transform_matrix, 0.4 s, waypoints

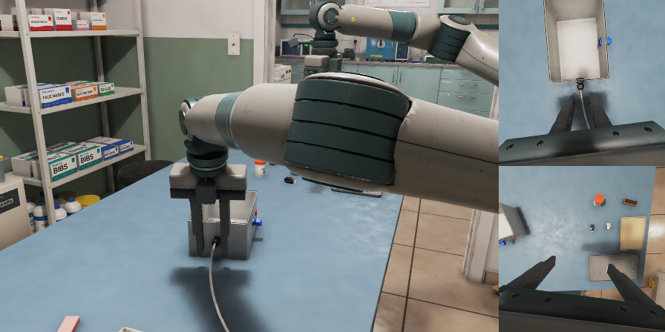R 706 -156 215, 0 0 -100, 0 -100 0, 128. L 692 332 54, 9 -15 -98, -87 -50 0, 34. Camera 227 910 453, 53 -79 -31, -83 -55 1
right matrix: 1.000 -0.001 -0.002 0.706 -0.001 -1.000 -0.001 -0.156 -0.002 0.001 -1.000 0.215; gripper: 0.128
left matrix: 0.493 -0.865 0.090 0.692 -0.852 -0.501 -0.153 0.332 0.177 -0.001 -0.984 0.054; gripper: 0.034

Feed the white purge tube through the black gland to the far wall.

right matrix: 1.000 -0.001 -0.001 0.705 -0.001 -1.000 -0.001 -0.155 -0.001 0.001 -1.000 0.215
left matrix: 0.643 -0.751 0.148 0.642 -0.731 -0.660 -0.174 0.404 0.228 0.004 -0.974 0.037
